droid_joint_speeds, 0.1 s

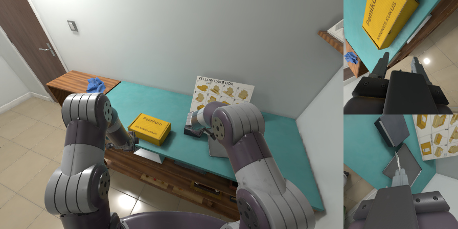R joints -16 17 37 87 -67 31 19, 551 -153 1028, 51 -34 -79, 64 -46 61, 0. L joints 6 27 21 117 4 -20 -92, 500 237 958, 56 8 -83, -82 -11 -57, 60. Torso joints 751. Base. Camera 24 3 1632, 72 2 -69, 3 -100 0

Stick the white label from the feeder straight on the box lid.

[0.01, -0.08, 0.02, 0.09, 0.02, -0.03, 0.03, 1.00, 0.00, 0.01, 0.00, -0.02, 0.01, 0.01, -0.01, 0.36, 0.000, 0.000, 0.000, 0.00]
